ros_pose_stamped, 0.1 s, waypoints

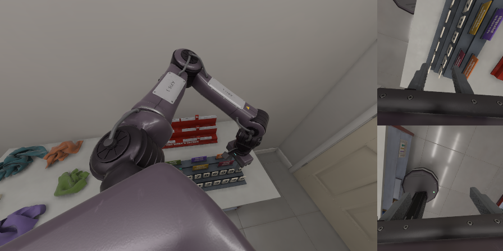R 398 -321 443, 0 0 -100, 0 -100 0, 110. L 439 191 264, 0 0 -100, 16 99 0, 44. Base. Head 57 46. Camera 100 67 839, 37 58 -73, 84 -55 0
right_pose: {position: {x: 0.3982, y: -0.3211, z: 0.4435}, orientation: {x: -1.000, y: 0.000, z: 0.001, w: 0.001}}
right_gripper: {position: 0.1100}
left_pose: {position: {x: 0.4392, y: 0.1905, z: 0.2636}, orientation: {x: 0.081, y: 0.997, z: -0.001, w: 0.000}}
left_gripper: {position: 0.0445}
base: {forward: 0.0000, left: 0.0000, turn_left: 0.000}
head: {pan: 0.994, tilt: 0.811}

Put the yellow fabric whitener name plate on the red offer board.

right_pose: {position: {x: 0.3988, y: -0.3216, z: 0.4435}, orientation: {x: -1.000, y: 0.000, z: 0.000, w: 0.001}}
left_pose: {position: {x: 0.4269, y: 0.2140, z: 0.2473}, orientation: {x: 0.068, y: 0.998, z: 0.000, w: 0.000}}
left_gripper: {position: 0.0261}
base: {forward: 0.0000, left: 0.0000, turn_left: -0.001}
head: {pan: 0.992, tilt: 0.811}
